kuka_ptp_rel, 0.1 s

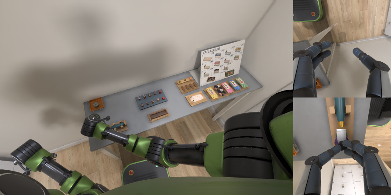R joints -58 19 77 -30 -69 -128, 419 216 101, 0 0 -100, -98 -18 0, 4, tips 0 -11 143, 12 9 145, -12 11 145. L joints 47 -13 120 -23 -74 -145, 291 504 143, 0 0 -100, 14 99 0, 50, tips 0 34 145, 12 -33 147, -12 -33 147. Torso joints 782. Base. Camera 98 -13 922, 50 -12 -86, -22 -97 0

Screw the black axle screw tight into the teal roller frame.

R: PTP_REL {A1 -0.40, A2 0.75, A3 -1.07, A4 -1.97, A5 -2.32, A6 4.58}
R: GRIP(0.0)
R: SET_index({index_x 0.0, index_y -1.1, index_z -0.6})
R: SET_middle({middle_x 0.0, middle_y -1.0, middle_z -0.8})
L: GRIP(50.0)
